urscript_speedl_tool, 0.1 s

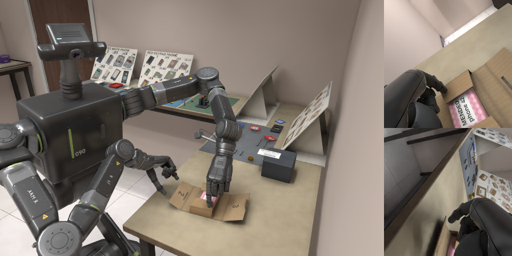R -75 591 788, 58 77 -25, 43 -2 90, 51, tips 15 2 124, 15 92 125, 6 43 74, -10 40 66, -21 39 59. L 75 593 733, -1 100 -1, 33 1 94, 57, tips 15 3 124, 15 -96 126, 6 -44 74, -10 -40 66, -22 -39 60. Base. Camera 633, 0 43 90, 100 0 0

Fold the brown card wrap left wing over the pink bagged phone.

speedl(in_tool([0.000, 0.000, 0.000, 0.00, 0.00, 0.00]), a=5) # right
rq_move(120) # right
set_thumb([0.000, 0.000, 0.000]) # right
set_index([0.000, 0.000, 0.000]) # right
set_middle([0.000, 0.000, 0.000]) # right
set_ring([0.000, 0.000, 0.000]) # right
set_little([0.000, 0.000, 0.000]) # right
speedl(in_tool([0.004, -0.005, 0.000, 0.00, 0.00, 0.00]), a=5) # left
rq_move(104) # left
set_thumb([0.000, 0.000, 0.000]) # left
set_index([-0.001, -0.012, -0.006]) # left
set_middle([0.000, 0.000, 0.000]) # left
set_ring([0.000, 0.000, 0.000]) # left
set_little([0.000, 0.000, 0.000]) # left
set_base([0.000, 0.000, 0.00])
